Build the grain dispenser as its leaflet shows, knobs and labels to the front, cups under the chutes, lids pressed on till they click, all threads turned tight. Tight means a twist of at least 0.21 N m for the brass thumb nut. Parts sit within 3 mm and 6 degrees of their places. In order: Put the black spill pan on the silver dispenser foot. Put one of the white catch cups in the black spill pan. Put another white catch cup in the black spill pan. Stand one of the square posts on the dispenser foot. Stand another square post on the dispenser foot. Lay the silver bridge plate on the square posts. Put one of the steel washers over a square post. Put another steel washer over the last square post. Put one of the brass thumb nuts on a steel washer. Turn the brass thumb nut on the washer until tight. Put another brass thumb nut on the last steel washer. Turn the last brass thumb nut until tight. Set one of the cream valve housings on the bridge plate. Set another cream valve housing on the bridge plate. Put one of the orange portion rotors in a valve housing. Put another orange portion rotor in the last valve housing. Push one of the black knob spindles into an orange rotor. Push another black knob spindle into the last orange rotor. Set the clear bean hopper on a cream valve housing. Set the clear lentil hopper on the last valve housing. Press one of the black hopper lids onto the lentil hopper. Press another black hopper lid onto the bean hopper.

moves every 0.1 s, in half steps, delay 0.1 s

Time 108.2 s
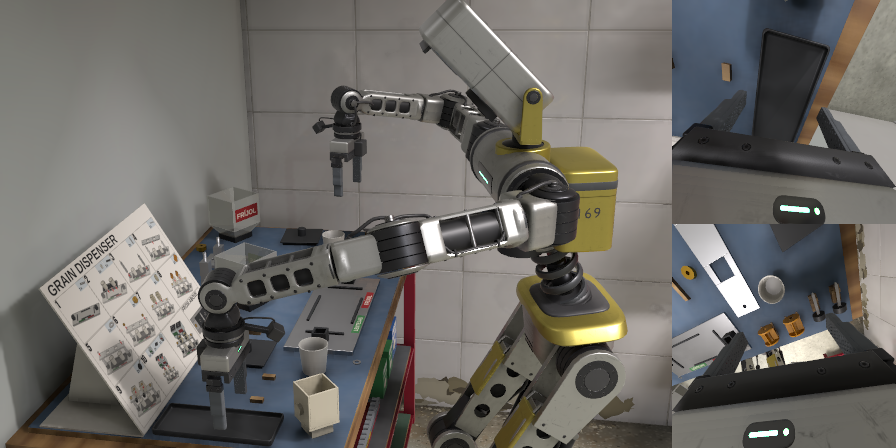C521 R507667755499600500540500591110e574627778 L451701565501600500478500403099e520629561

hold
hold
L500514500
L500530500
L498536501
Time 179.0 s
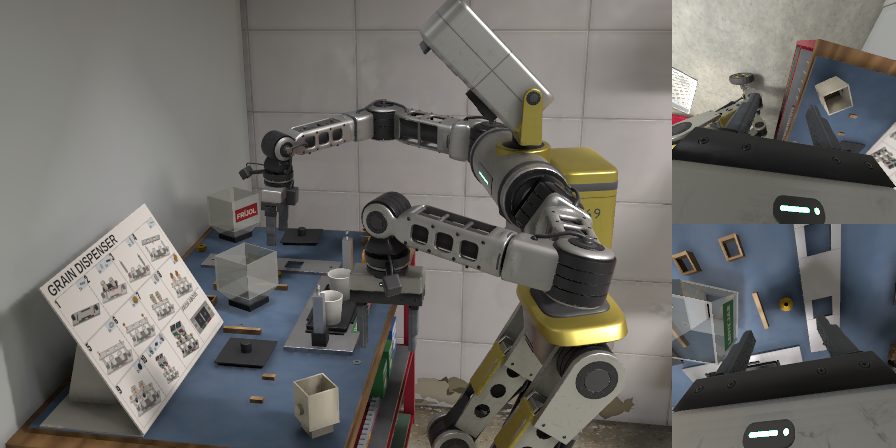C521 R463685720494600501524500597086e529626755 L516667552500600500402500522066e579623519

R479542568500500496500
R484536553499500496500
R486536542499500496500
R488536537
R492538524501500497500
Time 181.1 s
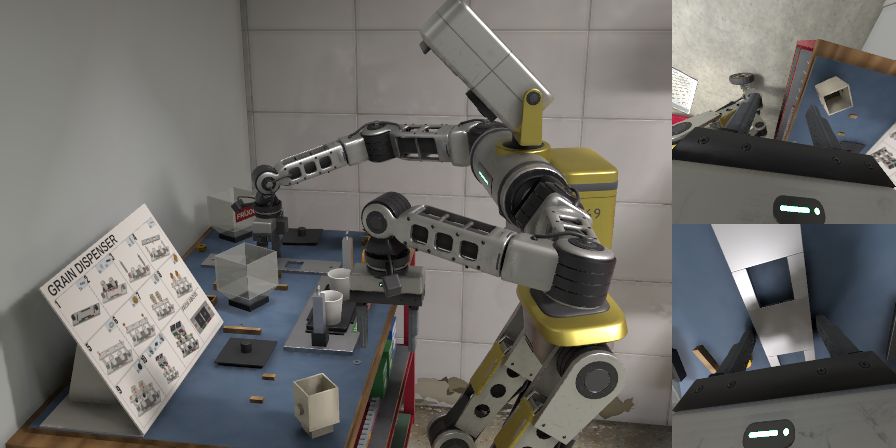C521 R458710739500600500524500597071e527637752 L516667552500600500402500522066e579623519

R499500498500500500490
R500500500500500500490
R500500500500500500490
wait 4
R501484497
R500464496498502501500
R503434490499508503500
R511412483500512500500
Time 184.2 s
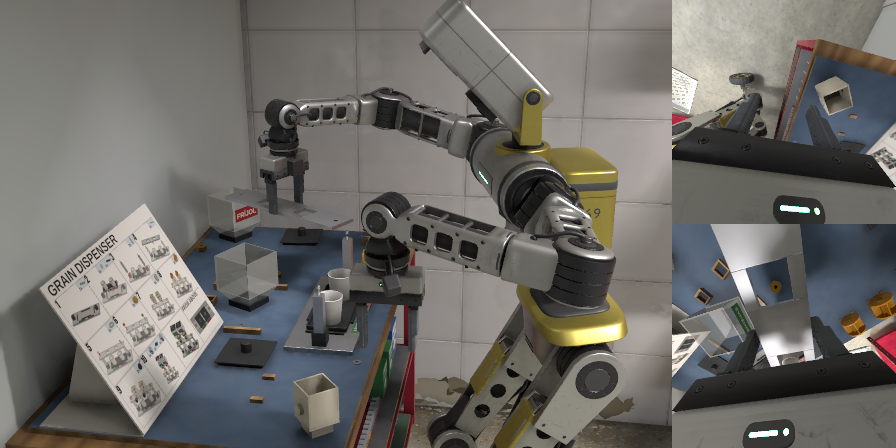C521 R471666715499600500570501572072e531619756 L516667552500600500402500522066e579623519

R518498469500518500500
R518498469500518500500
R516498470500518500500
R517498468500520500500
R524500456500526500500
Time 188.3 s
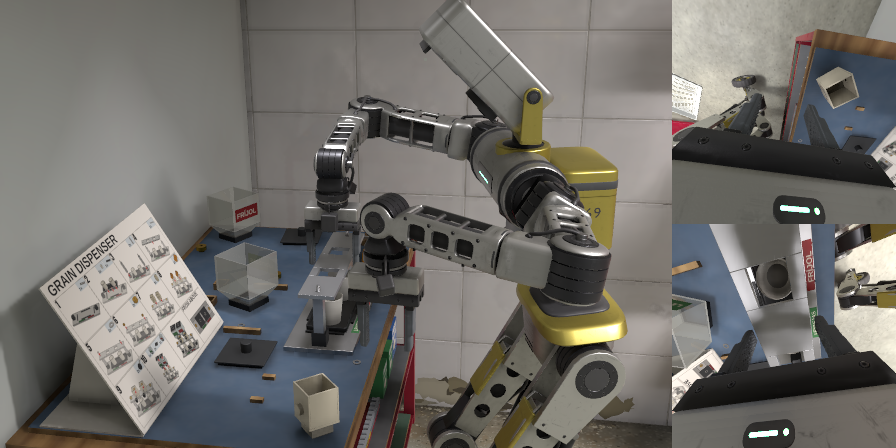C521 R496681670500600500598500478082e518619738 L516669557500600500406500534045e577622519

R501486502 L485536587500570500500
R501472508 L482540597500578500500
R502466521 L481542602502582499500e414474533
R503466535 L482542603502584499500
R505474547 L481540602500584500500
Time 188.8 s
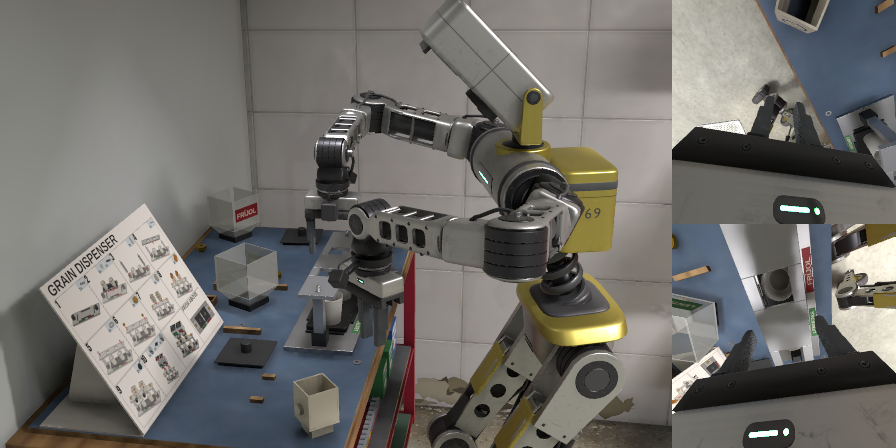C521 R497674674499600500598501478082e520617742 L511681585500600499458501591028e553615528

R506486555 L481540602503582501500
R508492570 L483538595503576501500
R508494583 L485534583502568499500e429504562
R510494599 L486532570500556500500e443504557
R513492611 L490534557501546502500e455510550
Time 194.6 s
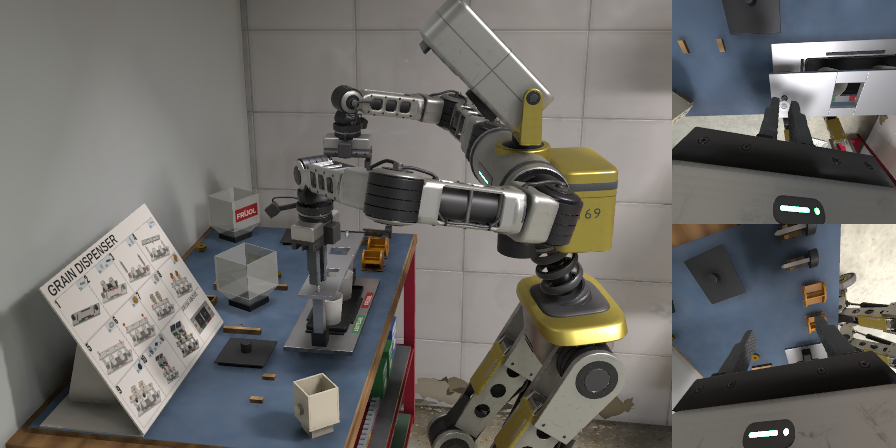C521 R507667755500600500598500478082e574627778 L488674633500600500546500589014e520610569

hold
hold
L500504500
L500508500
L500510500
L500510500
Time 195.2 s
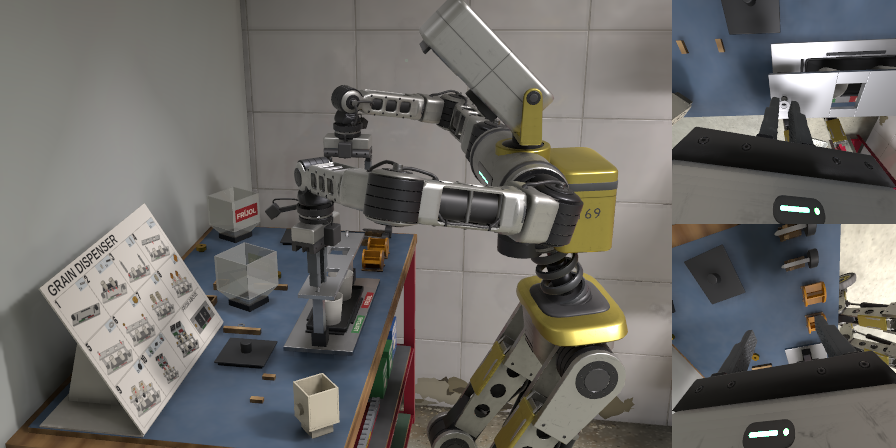C521 R507667755500600500598500478082e574627778 L488675633500600500546500589014e520611568

L501510502
L500510500
L500510500
L500510500
L500510500
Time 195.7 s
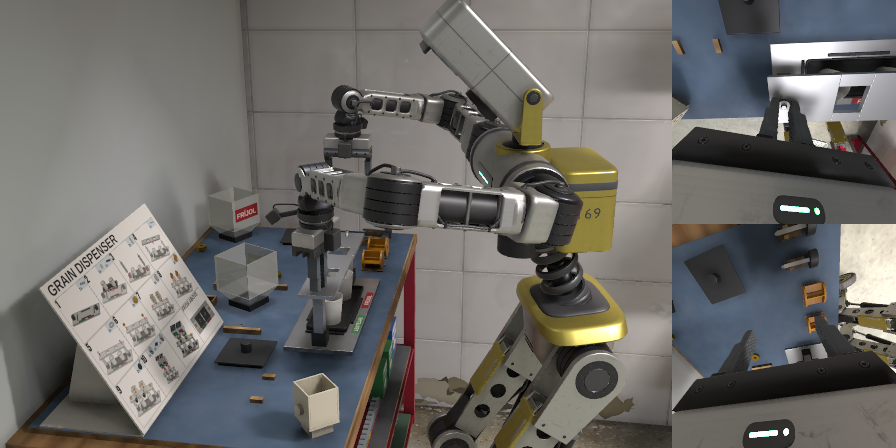C521 R507667755500600500598500478082e574627778 L488678633500600500546500589014e519612569

L500510500
hold
hold
R490502487500510500500 L500502500500500500510
R481502469497522499460 L500500500
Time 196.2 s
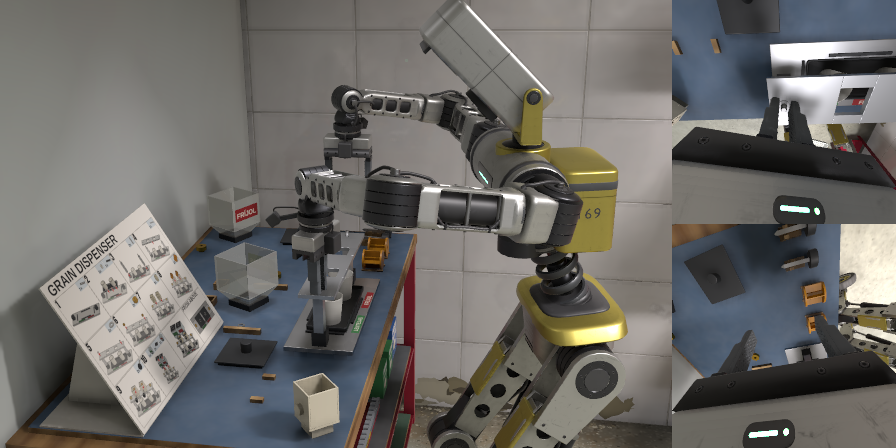C521 R506667754499600500597500475082e573627777 L488679633500600500546500589023e519612569

R466504445497540499460
R451506423496554501461e438480483 L500498500
R441508407495564504500e424474476 L499486498
R436506400495572504500 L502472495500498500500
R434508397497574503500 L506460483500494500500
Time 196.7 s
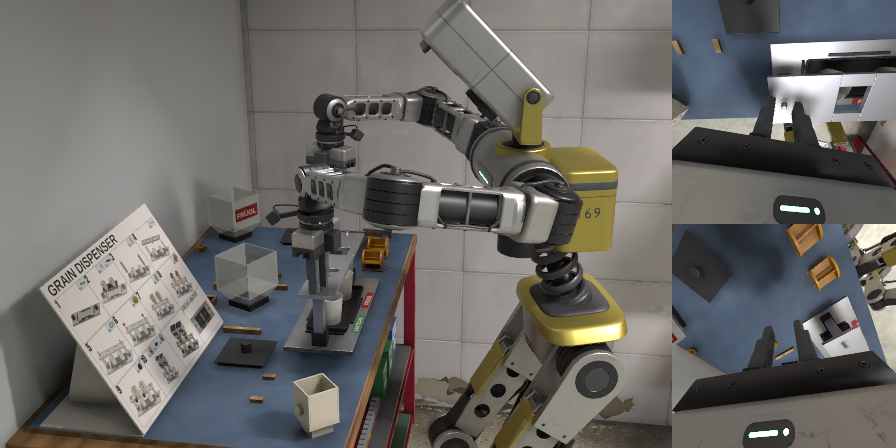C521 R492669733497600497572500430028e554622772 L488676632500600500546500589024e520611568

R434510397498574505500 L511458468500490500500e521472471
R434508397497574508500 L517470455500488500500
R434508397497574508500 L522484446500484500500
R432508397498576507500 L525492432500480500500
R432508397500576506500e420484411 L528496418500476500500
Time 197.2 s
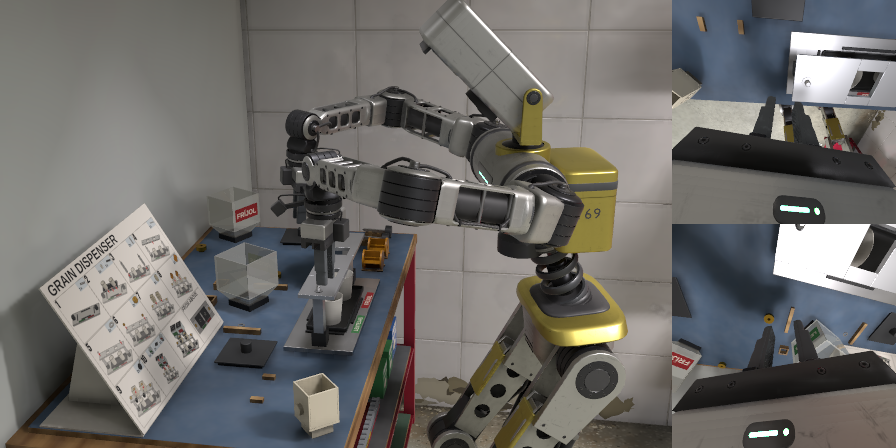C521 R476671707491600499517500401028e535619760 L493669621499600500535500594024e525607559

R433508399500574506500e428484401 L532498406499472498500
R433508399500574506500 L538498398499470498500
R434508401502574506500 L541498394500470500500
R437508404503572507500 L540498392500468500500e587514426
R445508414503564507500 L540496392499468498500e591516435
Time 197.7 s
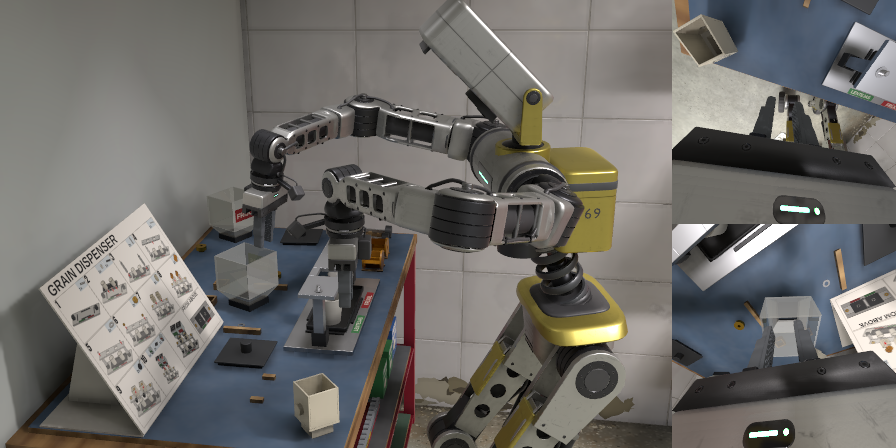C521 R455673677489599509443501418028e512617724 L503669591499600500505500600024e547610533

R453512428502554506500 L538496393499468498500
R461524442501544504500 L538498393500468500500
R469542454501536504500 L539498395500470500500
R478558472501524502500 L535496403497472499500
R489572489501512502500 L531498415497476499500
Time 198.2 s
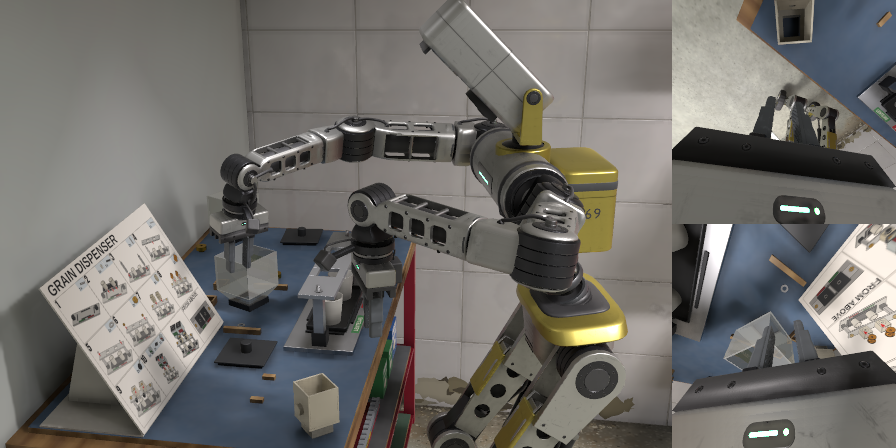C521 R446682662491599514416500445028e509624697 L513668562499600501476499597024e572620520

R495584498 L521498438499482498500
R498586501 L513498461499488498500
R498570501 L505498481
R500546500
R500522500500500500500 L500500500
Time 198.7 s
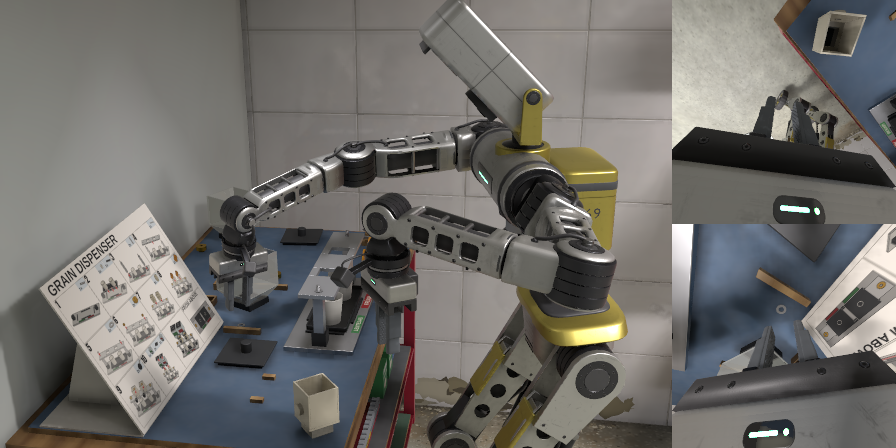C521 R445702662491598515415500447028e509635693 L516667552500600500467500594024e579624519

hold
hold
hold
R500510500
R502522499
R502530499
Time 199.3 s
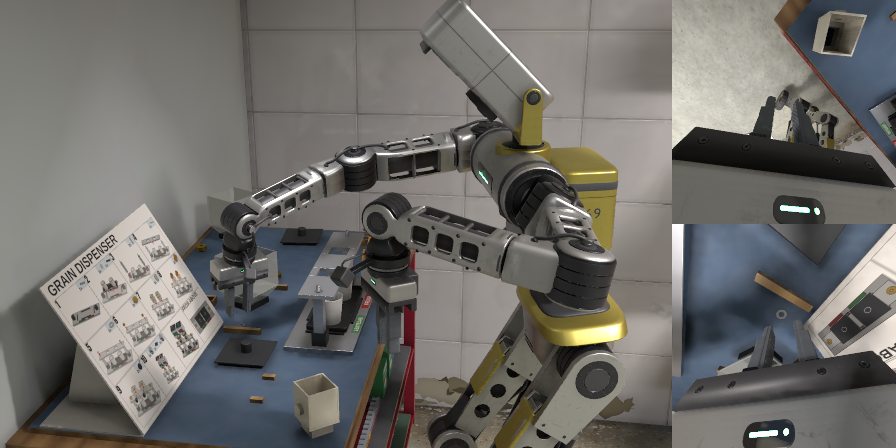C521 R445705662491598515415500447028e510637693 L516667553500600500467500594024e579623519

R500530500
R500524500
R500514500
R500506500
hold
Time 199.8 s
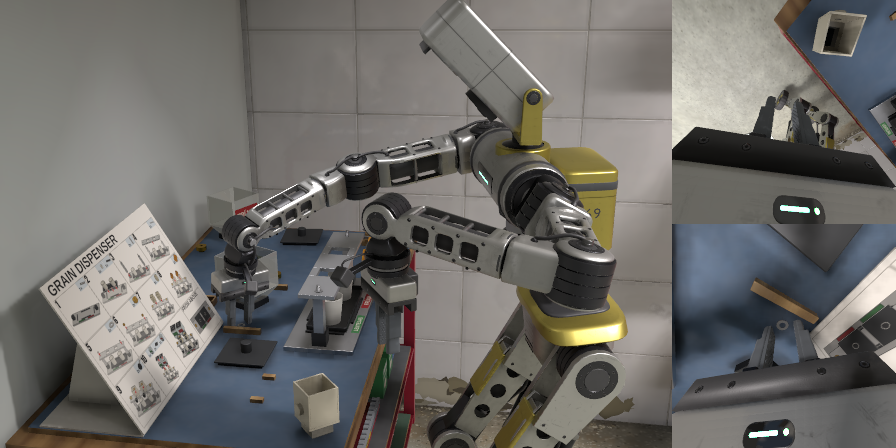C521 R445710662491598515415500447028e510640691 L516667553500600500467500594024e579623519

hold
R500502500500500500497
hold
R500502500500500500497
hold
R500502500500500500497
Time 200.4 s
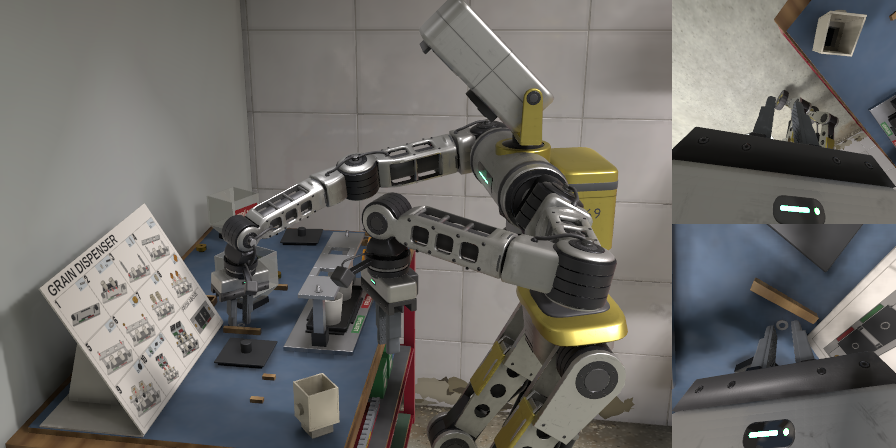C521 R445710662491598515415500447022e510640690 L516667553500600500467500594024e579623519

hold
R500502500500500500497
hold
R500502500500500500497
hold
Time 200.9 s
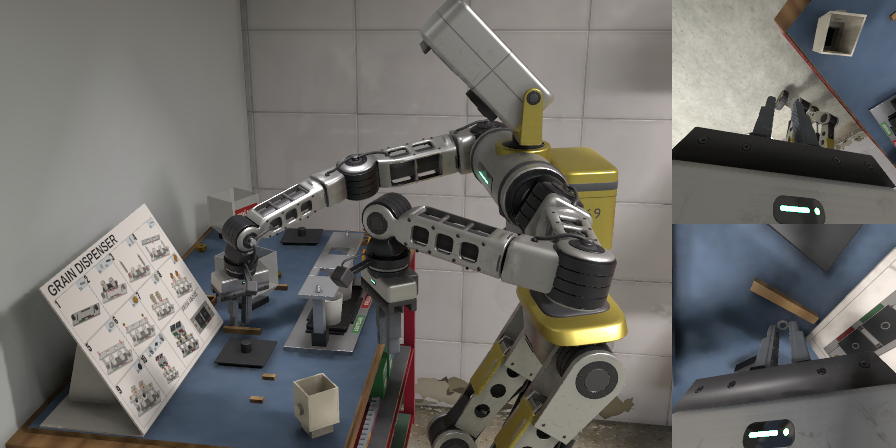C521 R445710662491598515415500447015e510640691 L516667553500600500467500594024e579623519

R500502500500500500497
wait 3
R500486500
R501464502
R501434504
R505414507
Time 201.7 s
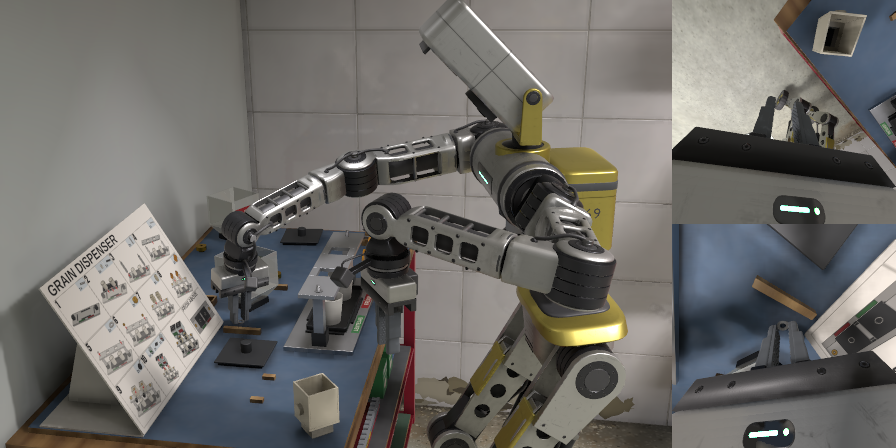C521 R445705662491598515415500447015e509635694 L516667553500600500467500594024e579623519

R510408509500498500500
R516412513
R530424523499496498500
R543438533499494498500
R551454543500494500500
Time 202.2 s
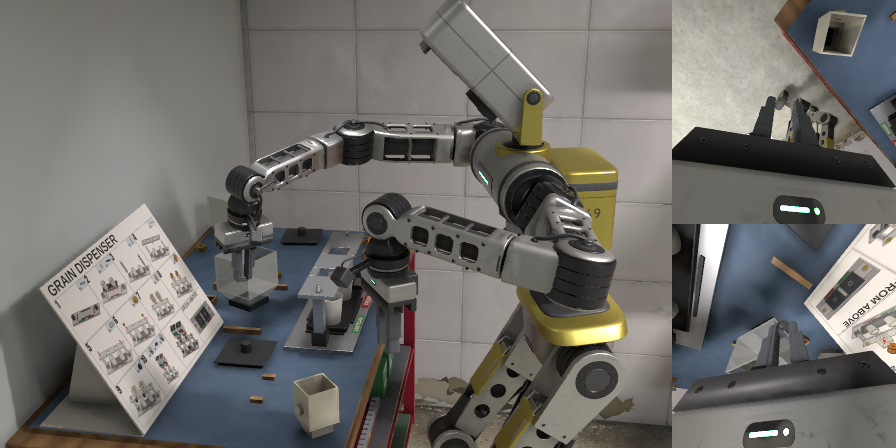C521 R450683665490598515416500445015e508623705 L516667552500600500467500594024e579623519

R557466547502492499500
R563478551501492497500
R566484554499492498500
R575486561499490498500e537478591
R584488568499488498500e548480595
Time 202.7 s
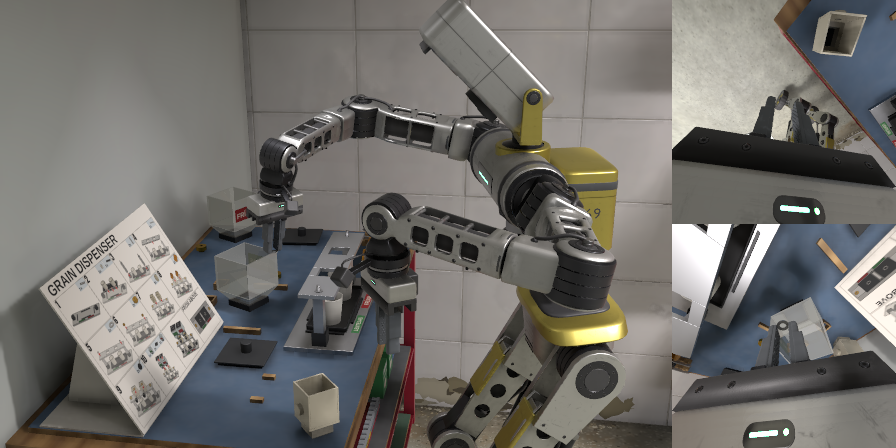C521 R468674680488598514421499438015e516614734 L516667553500600500467500594024e579623519

R590488572501488497500e554492595
R588488573501488497500e561498592
R579488566499490498500
R568490555501492497500
R553494544501492497500
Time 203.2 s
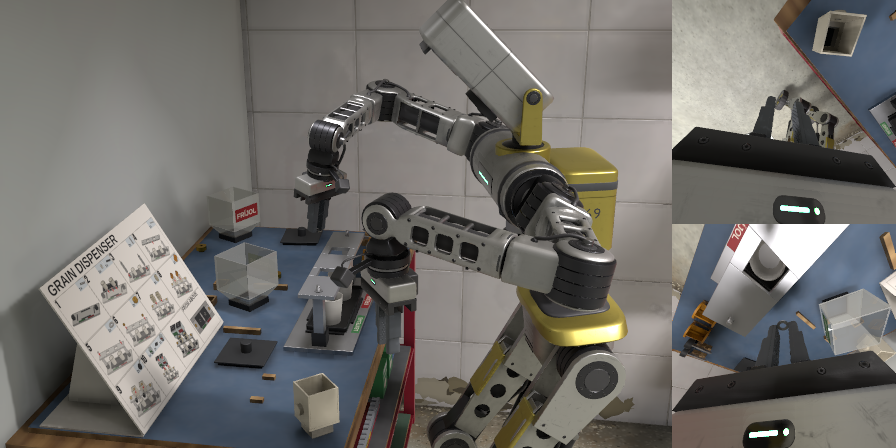C521 R489670696487598512428499431015e530613753 L516667553500600500467500594024e579624519

R541498534500494500500
R535504529500496500500
R534510526501496497500
R524518518501496497500
R513524512
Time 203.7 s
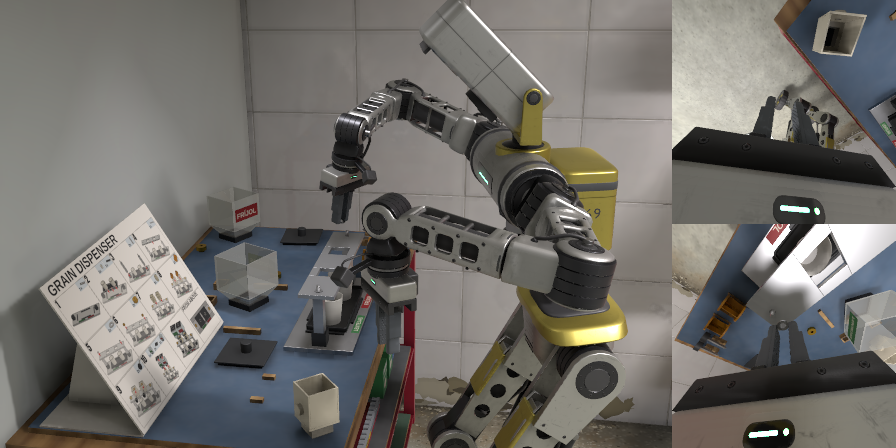C521 R501670706487598512432500427015e541615764 L516667553500600500467500594024e579623519

R505518507
hold
hold
hold
R500502500
R502506499
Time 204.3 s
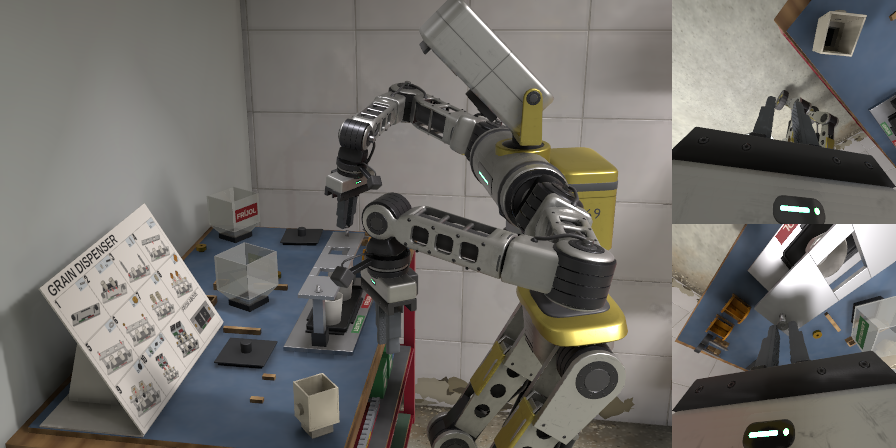C521 R503674707487598512432500426015e542617765 L516667553500600500467500594024e579623519

R502510499
R499510498
R499510498
R500510500
R500510500
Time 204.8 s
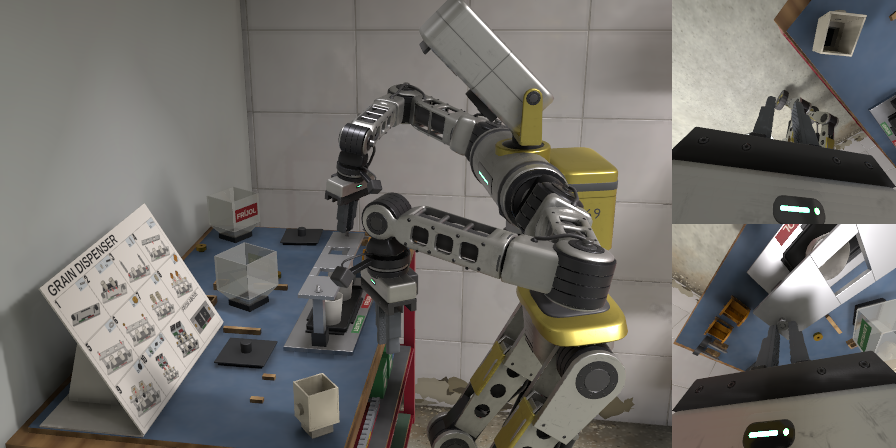C521 R503676707487598512432500426015e542618765 L516667553500600500467500594024e579623519

R500510500
R500510500
R500510500
R500508500
hold
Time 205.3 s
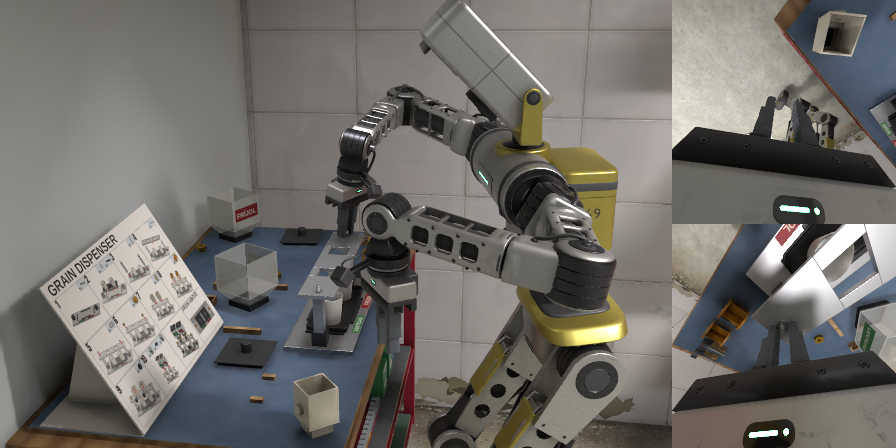C521 R503679707487598512432500426015e542619765 L516667553500600500467500594024e579623519

hold
R500502500500500500510
R500500500
hold
R498498501
R497484499500498500500
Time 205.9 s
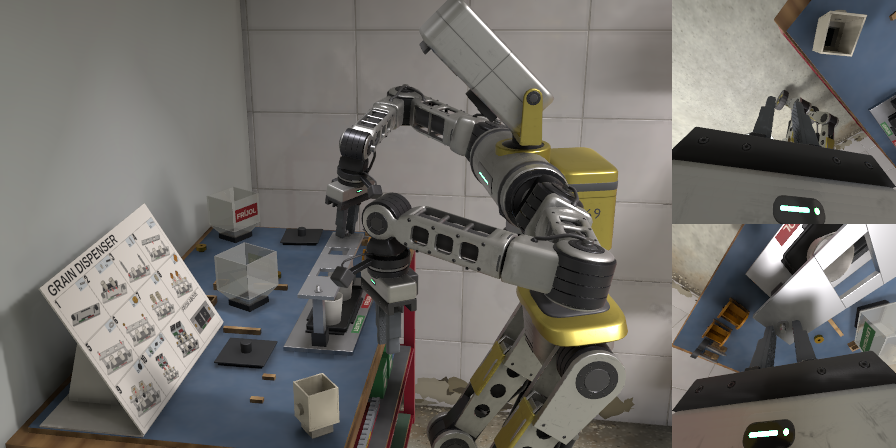C521 R503679707487598512432500426025e542619765 L516667553500600500467500594024e579624519

R494472500500494500518
R482472505499480498500
R469480508497468497500
R461496511497460497500e505494502
R458514512499456496500e501502502
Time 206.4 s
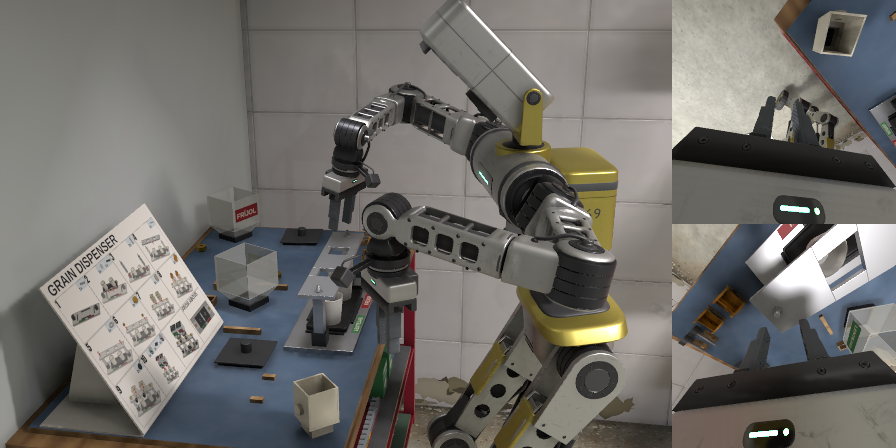C521 R498673708487599508447500415043e543617765 L516667553500600500467500594024e579623519

R451528512498448494500e492512497
R441538514497436493500e487518494
R430544519499422492500e478518487
R423550521501414491500e465516475
R425550523502416493500e457516467
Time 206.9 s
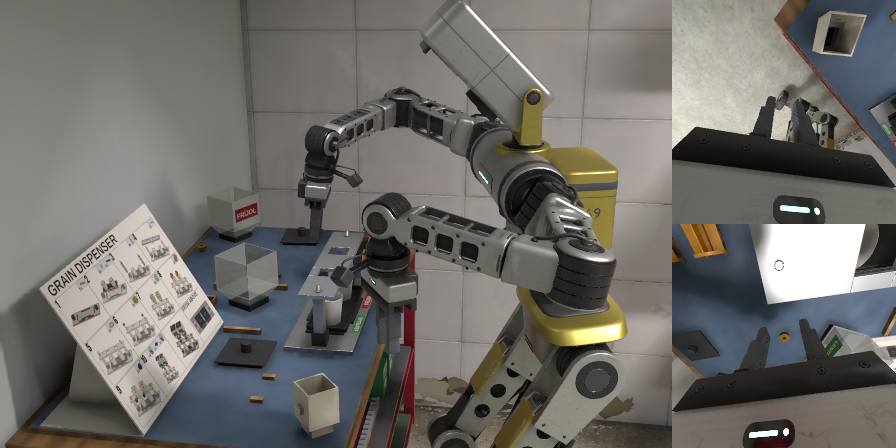C521 R482682713492600500504500400043e537621762 L516667553500600500467500594024e579623519

R433544520502424493500
R444536517502438495500
R455532515503450497500
R460534513504456499500
R466538511504460499500
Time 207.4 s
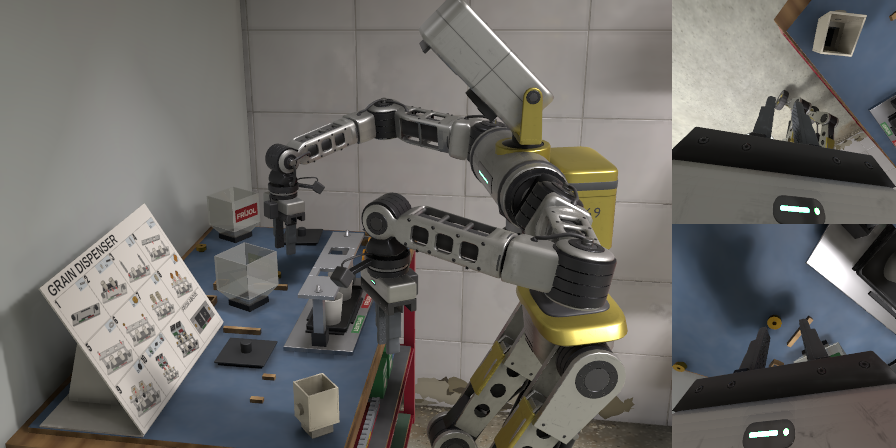C521 R467692718499600498557499418043e529625755 L516667553500600500467500594024e579623519

R475538508504474499500
R486532503502486499500
R496520501
hold
R500500500
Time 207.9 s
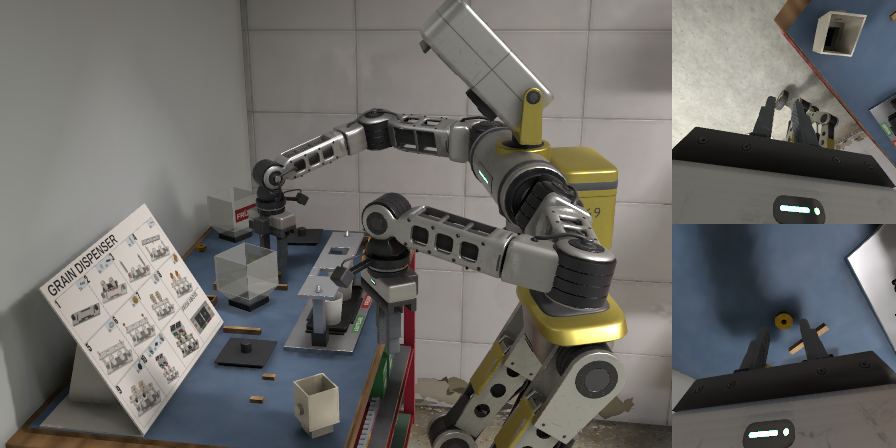C521 R462701720500600500574500432043e525630750 L516667553500600500467500594024e579623519

hold
R500502500
R500516500
R500530500
R500534500
R500532500
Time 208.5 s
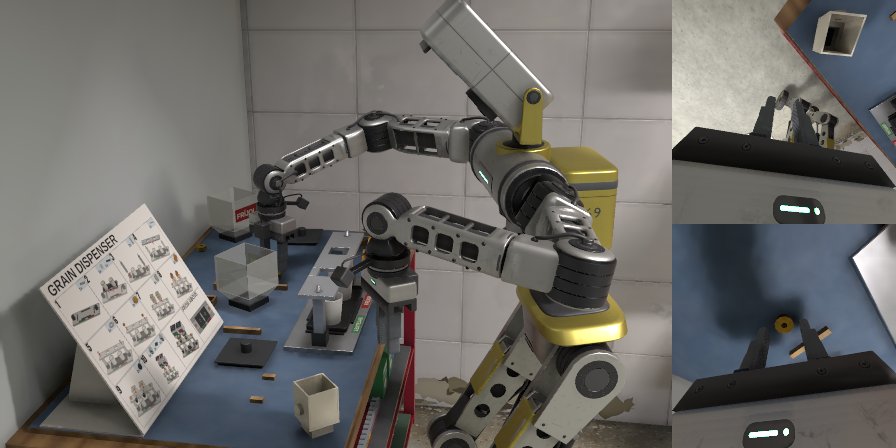C521 R462705720500600500574500432043e524632750 L516667553500600500467500594024e579623519

R500520500
R500508500
hold
hold
R500500500500500500460
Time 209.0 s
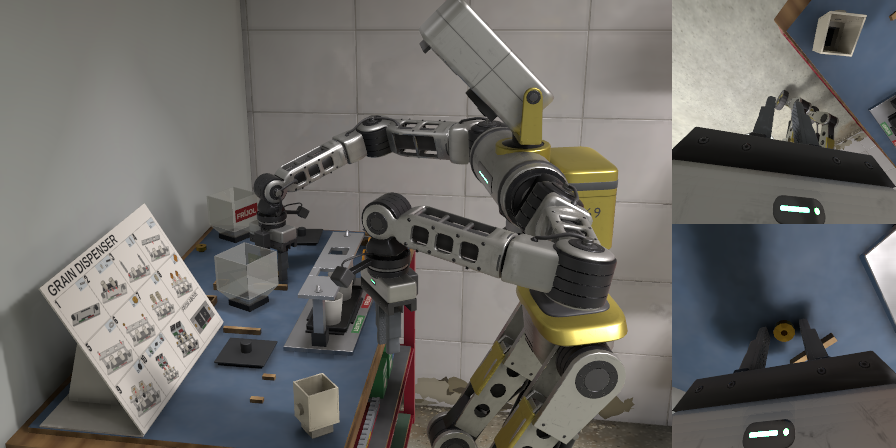C521 R462709720500600500574500432043e524633749 L516667553500600500467500594024e579623519

R500500500500500500460
R500500500500500500466
hold
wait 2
R502484499500498500500
R506466498500494500500
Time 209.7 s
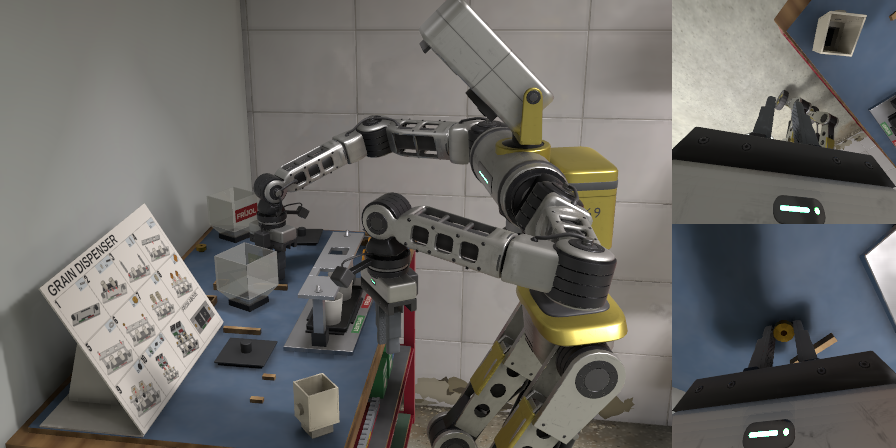C521 R462708719500600500574500433027e524633749 L516667553500600500467500594024e579623519

R518452495500482500500
R529444491500468500500
R541442489500458500500
R550444485500450500500
R561438481500436500500e534468532
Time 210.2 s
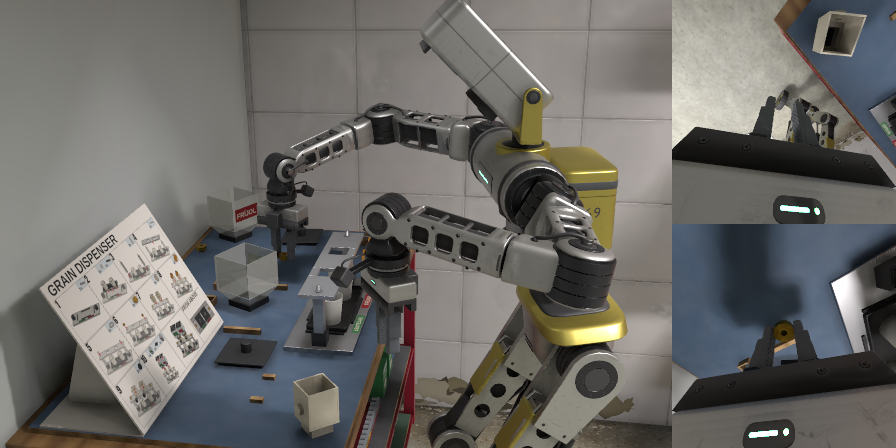C521 R469695717499600500589501455027e528627754 L516667553500600500467500594024e579623519

R573428478499422498500e536466531
R582424475501414497500
R584428474501412497500
R577440477501420497500
R566454481499432498500
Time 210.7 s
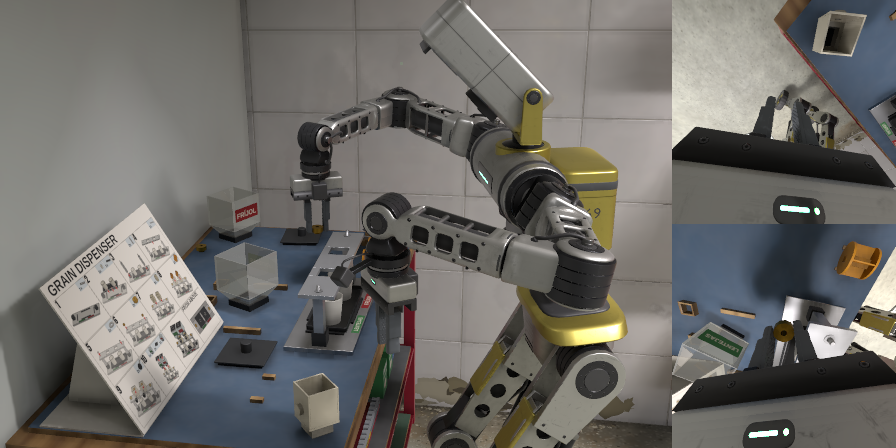C521 R491675710499600500594501535027e540619764 L516667553500600500467500594024e579623519

R550470485499448498500
R538482487499460498500
R532492490500464500500
R531498490500468500500
R525510492499476498500
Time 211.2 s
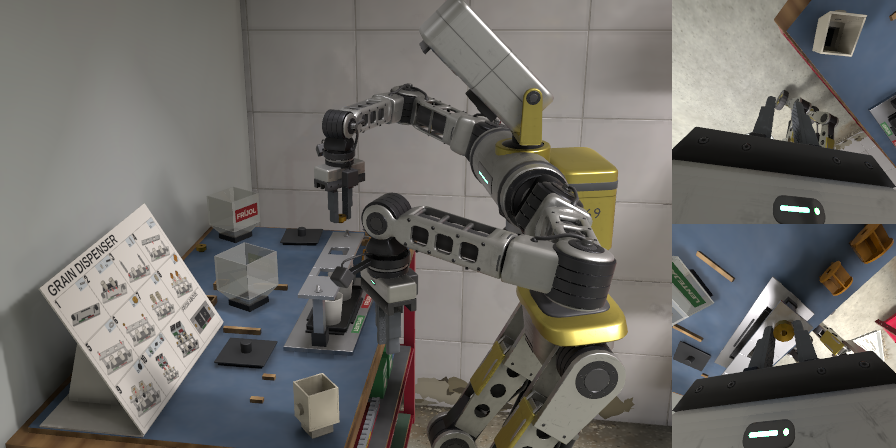C521 R502670707499600500573501569027e543619766 L516667553500600500467500594024e579623519

R515520494499484498500e503500501
R506516498
hold
hold
hold
R501504502503500501500
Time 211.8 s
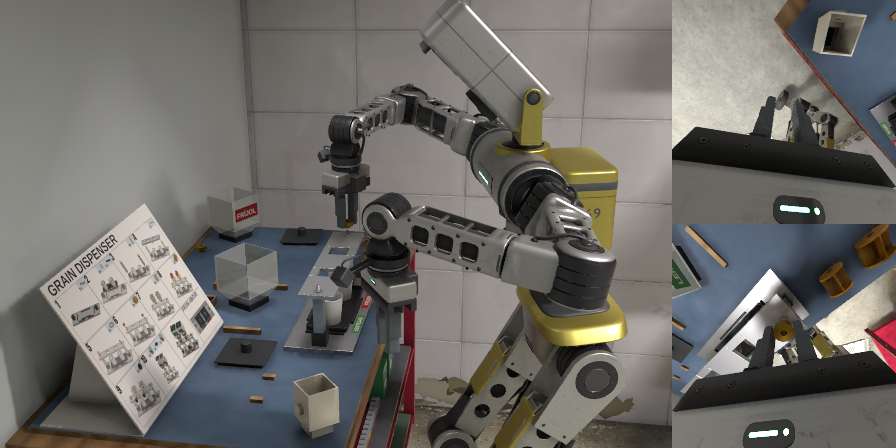C521 R504673706500600500568500574027e544619767 L516667553500600500467500594024e579623519

R501508502
R500510500
R498510501501500502500
R498508501
R500508500
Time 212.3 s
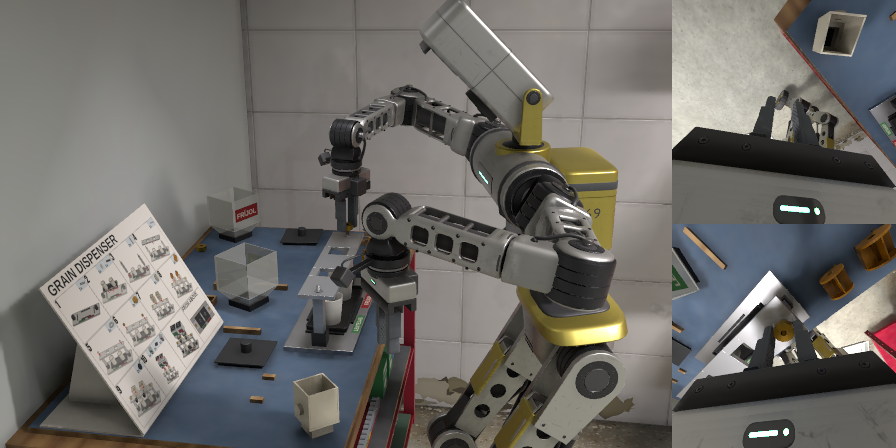C521 R504675706499600501567500574027e544620766 L516667553500600500467500594024e579623519

R500510500
R500508500
R500504500
hold
hold
R500502500500546500500
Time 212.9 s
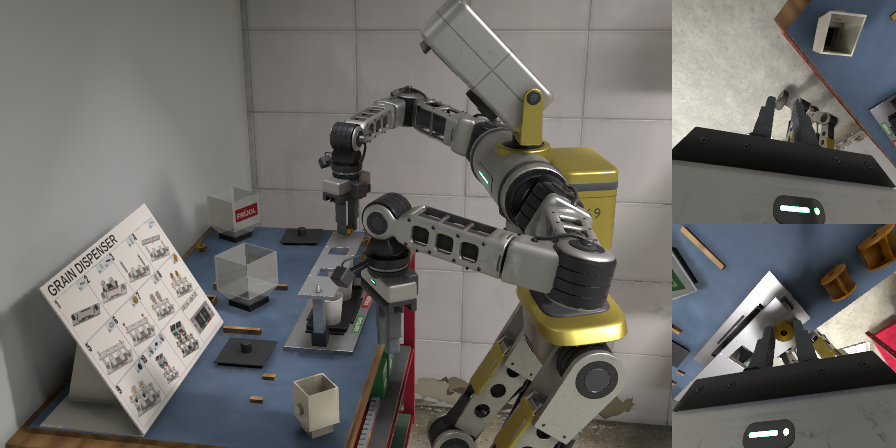C521 R504677706498600501567500574027e544620767 L516667553500600500467500594024e579623519

R500502500498592501500
R500502500498610501500
R500502500498612501500e499494498
R500502500499612503500
R500502500499610503500
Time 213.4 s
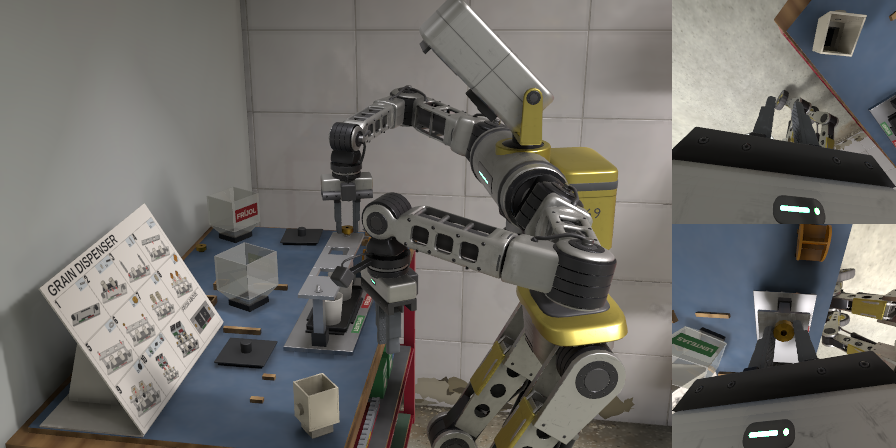C521 R504677706499600501599501486027e543620766 L516667553500600500467500594024e579623519

R498502501499610503500
R498502501499612503500e503496503
R498502501499610503500
R500502500499610503500
R498502501499610503500
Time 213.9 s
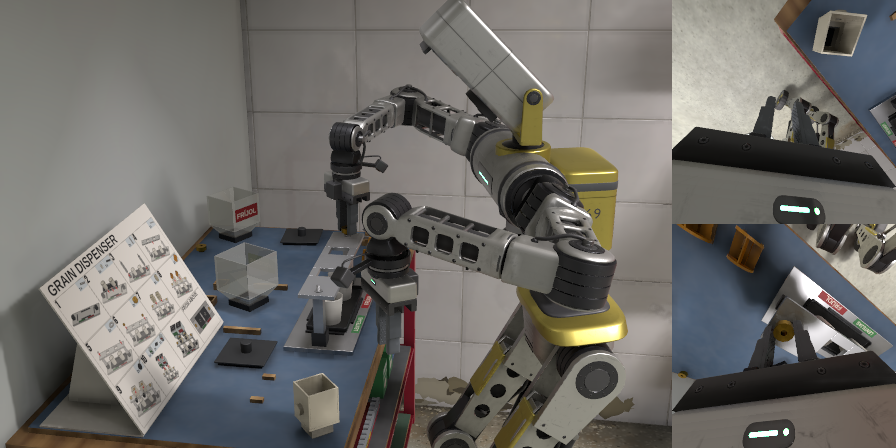C521 R504677706499600501547501412027e544620766 L516667553500600500467500594024e579624519

R501502502499610503500e502492499
R501502502498610501500
R500502500498612501500
R500502500500612500500
R500502500500610500500
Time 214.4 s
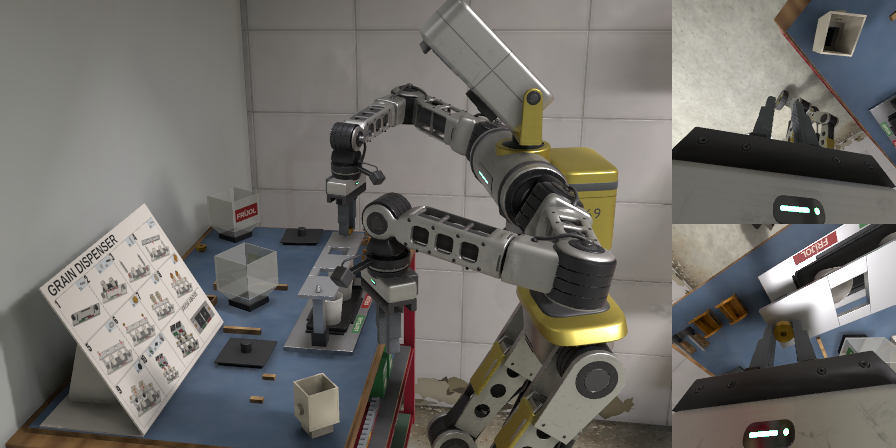C521 R504677706499600501438500421025e544619766 L516667553500600500467500594024e579623519

R500502500498610501500e499496498
R500502500498610501500
R498502501499610503500
R498502501499602503500
R498502501499564503500e503496501
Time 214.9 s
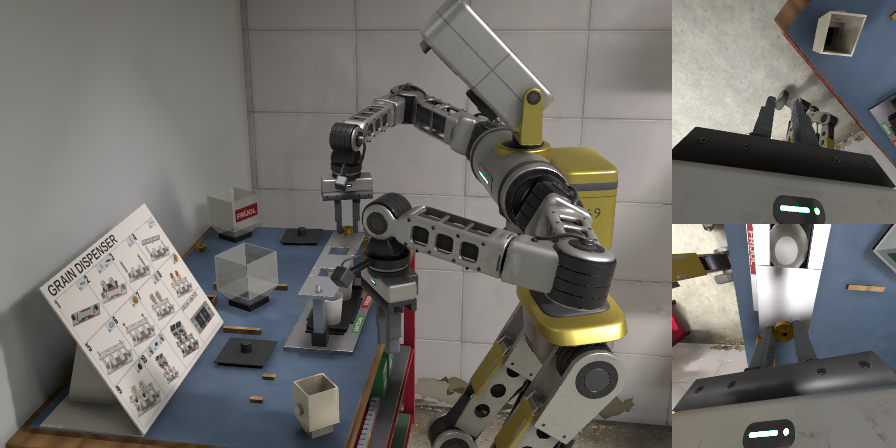C521 R505677706499600501401499511025e544619766 L516667553500600500467500594024e579623519

R498502501499524503500
hold
hold
R500500500500500500500
hold
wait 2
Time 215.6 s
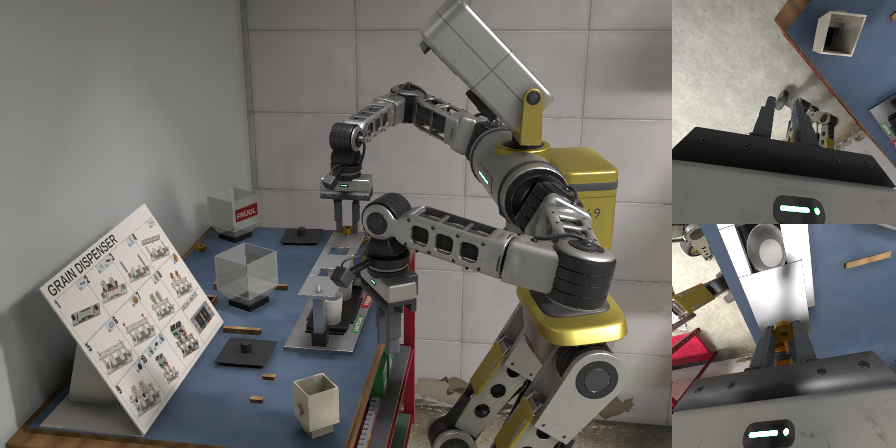C521 R505677706499600501402499522025e544618766 L516667553500600500467500594024e579623519

R500500500500500500510
hold
hold
hold
R500500500500496500500
R498502501501462502500
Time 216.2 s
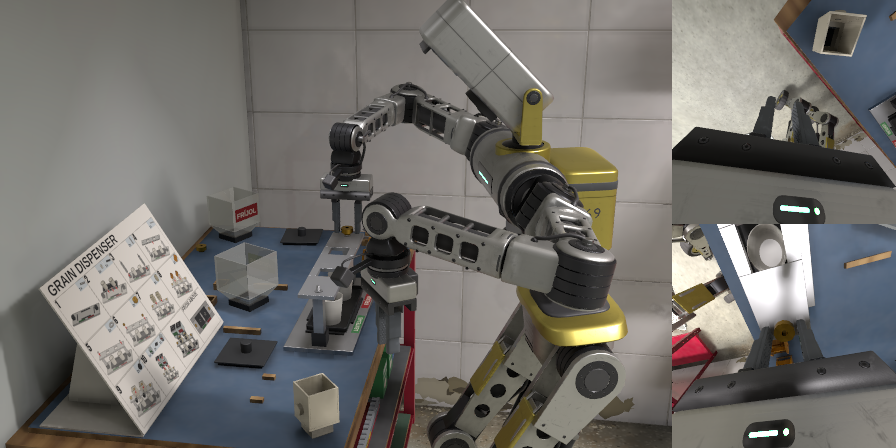C521 R505677706499600501402499522035e544618766 L516667553500600500467500594024e579623519

R498502501501422502500
R500502500502402499500
R500500500501398497500
R500500500501396497500e500498500
R500500500502396499500
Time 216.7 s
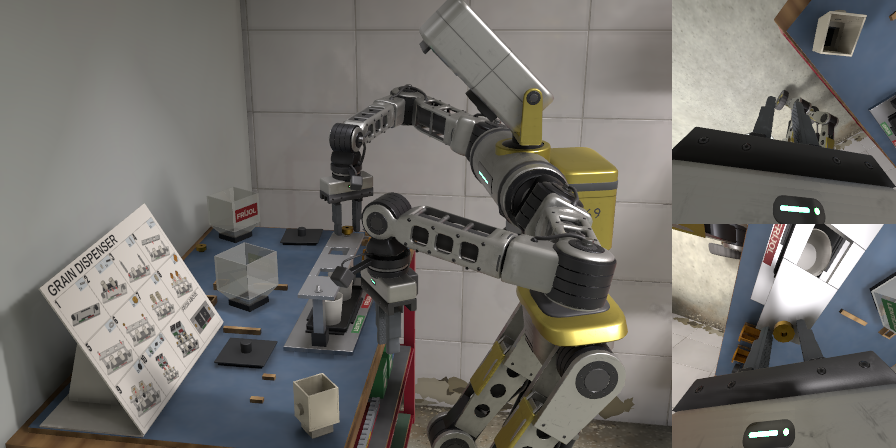C521 R504677706499600501415500447035e544619766 L516667553500600500467500594024e579623519

R500500500500396500500
R500500500502396499500
R500500500502398499500e500498500
R500500500502398499500
R500500500502396499500
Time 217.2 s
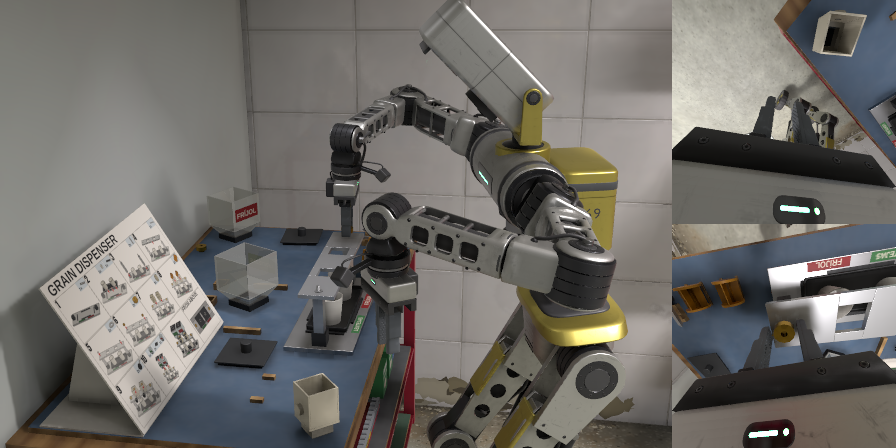C521 R504677706498600501507501400035e544619766 L516667553500600500467500594024e579624519

R500500500501396497500
R500500500501398497500e500498500
R500500500500398500500
R500500500500396500500
R500500500502396499500
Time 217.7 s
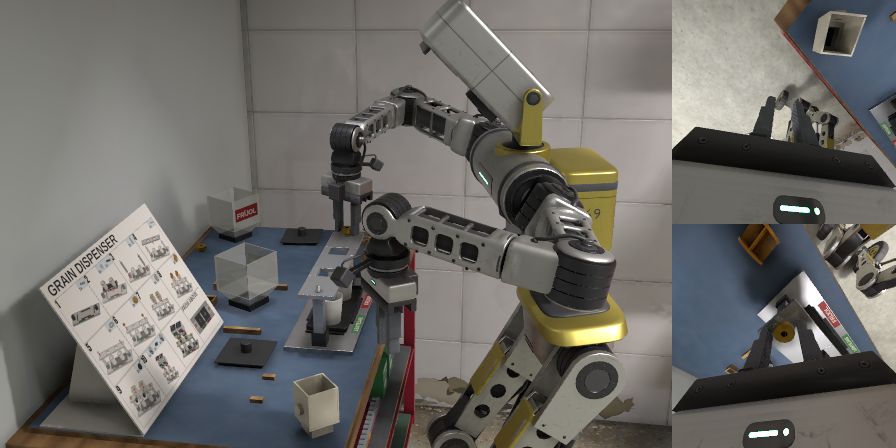C521 R504677706498600501581502442035e544620767 L516667553500600500467500594024e579624519

R500500500502396499500e500500500
R500500500502396499500
R500500500502398499500
R500500500501398497500
R500500500501396497500e500496500
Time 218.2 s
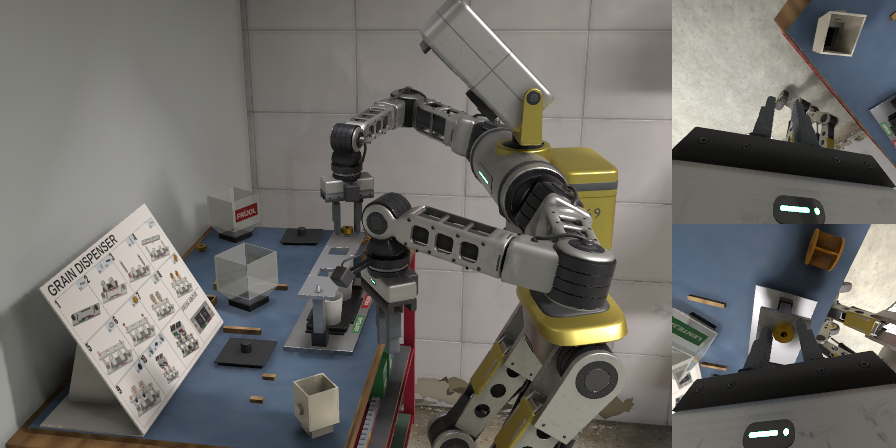C521 R504677706498600501594501535035e544621767 L516667553500600500467500594024e579623519

R500500500502396499500
R500500500502396499500
R500500500502396499500
R500500500502398499500
R500500500502398499500e499496498
